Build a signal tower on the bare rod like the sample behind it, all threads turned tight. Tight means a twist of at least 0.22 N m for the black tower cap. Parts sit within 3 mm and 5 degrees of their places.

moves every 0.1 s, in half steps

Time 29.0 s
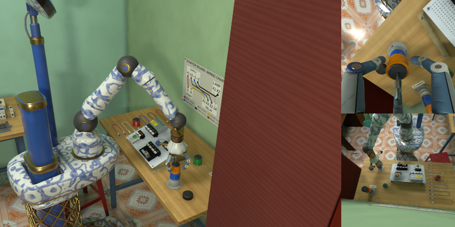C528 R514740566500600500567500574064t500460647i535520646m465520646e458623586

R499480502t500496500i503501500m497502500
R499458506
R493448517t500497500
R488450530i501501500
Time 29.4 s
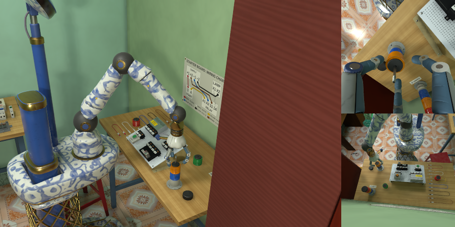C528 R514732568500600500567500574070t500457647i537521646m463521646e453620587

R483462541
R477474551
R471488566
R465496581
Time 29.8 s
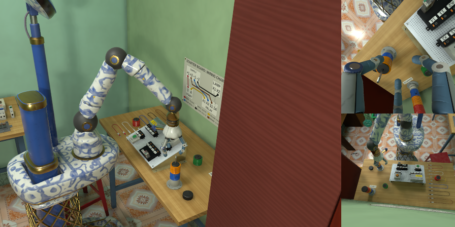C528 R508727581500600500567500574070t500457647i537522646m462522646e445615590

R458500593
R456504601
R455504603
R455502603
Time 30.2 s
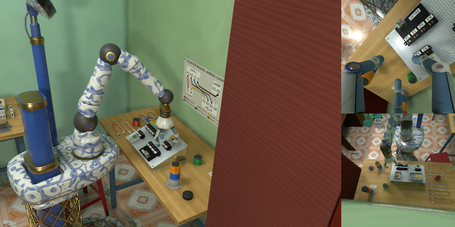C528 R499727603500600500567500574070t500457647i537522646m462522646e437613595

R455502603
R456504601
R455504600
R454502602
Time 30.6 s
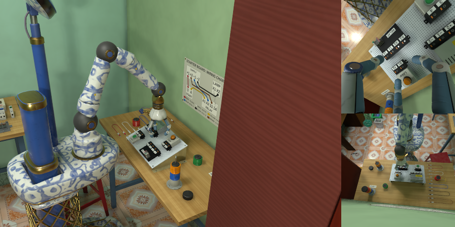C528 R489728625500600499567500574070t500457647i537522646m462522646e433613601

R455502603
R455504603
R455504603
R455502600e487512545
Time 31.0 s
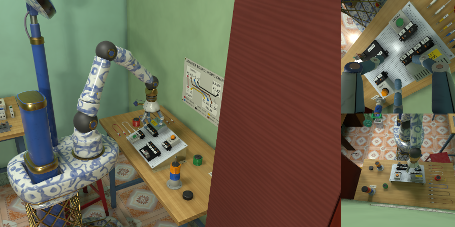C528 R480729648500600499567501574070t500457647i537522646m462522646e430614609

R455502600
R455502603
R455502603
R455504600
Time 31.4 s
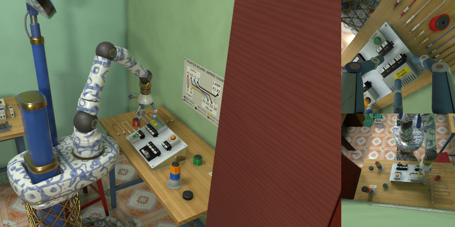C528 R470729670500600499567501574070t500457647i537522646m462522646e428618620

R455504603
R457504600
R459504592
R461506584
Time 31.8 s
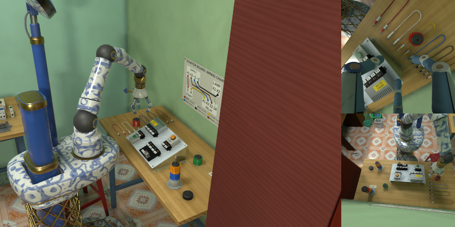C528 R461730692500600499567501574070t500457647i537522646m462522646e426625631

R468512571
R473522563
R478534554
R481544544
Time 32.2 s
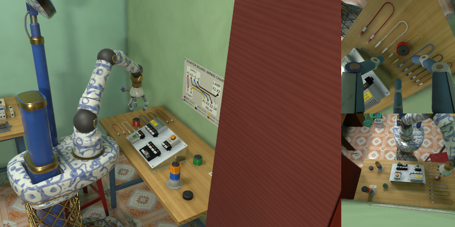C528 R456736705500600499567501574070t500457647i537522646m462522646e425633640

R485554533
R490560522
R495556513
R497546505
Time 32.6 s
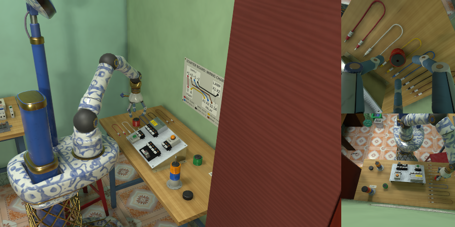C528 R454749709500600499567501574070t500457647i537522646m462522646e425641647

R500526500
hold
hold
R498500499
R500502500
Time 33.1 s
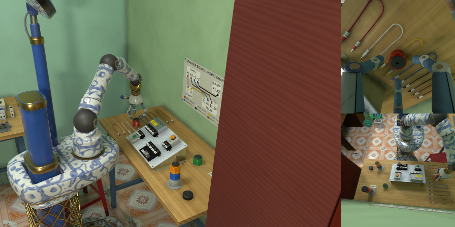C528 R454751709500600500567500574070t500457647i537522646m462522646e426643648

R501516498
R504530497
R504534497
R501530498t500503500i498499500m502499500
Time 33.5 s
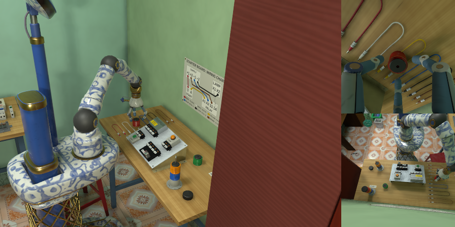C528 R454756709500600500567500575070t500457647i537522646m462522646e426645650

R501526498i497498500m503499500
R500520500t500508498i490494498m510494498
R500512500t500502500i498499500m503499500
Rt500506499i494496499m506496499
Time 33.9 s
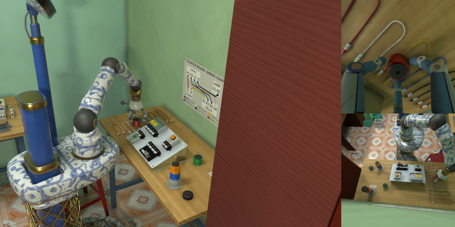C528 R454761709500600500567500575057t500462646i531518646m469518645e427648651

Rt500498501i503502501m497501501
Rt500501501i499499501m501499501
Rt500505501i495497501m505497501
Rt500512500i490494500m510495500
Rt500509500i493496500m507496500
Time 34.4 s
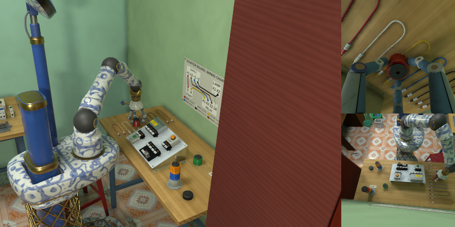C528 R454761709500600500567500574047t500468647i527516647m472516647e427648651

Rt500504498i494497498m506497498
Rt500510496i486492494m514492494
Rt500516493i479488489m521487489
Rm520488491
